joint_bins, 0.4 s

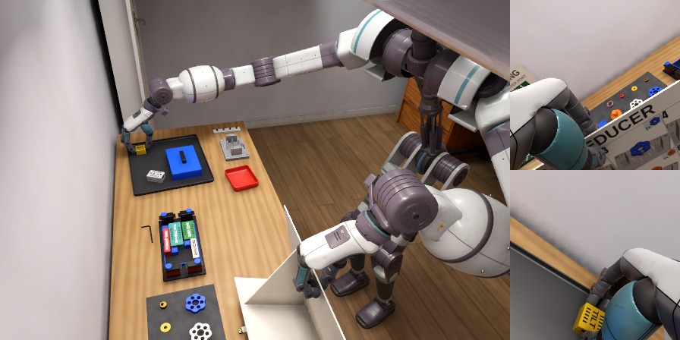R joints 68 51 -36 59 55 -53 8, 857 -637 33, -1 0 -100, 98 -19 -1, 37, tips 21 29 154, 34 86 155, 9 86 155. L joints 69 56 -25 102 64 -82 9, 754 403 296, 1 0 -100, -96 28 -1, 0, tips 22 -47 153, 30 -66 155, 6 -66 154. Torso joints 479. Base. Camera 1109 751 943, -40 -69 -61, -87 49 3

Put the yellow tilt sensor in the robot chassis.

128 128 128 128 128 128 128 42 129 139 126 127 124 126 128 124 126 128 128 128 128 128 128 128 0 128 128 128 128 128 128 128 128 128 128 128 128 128
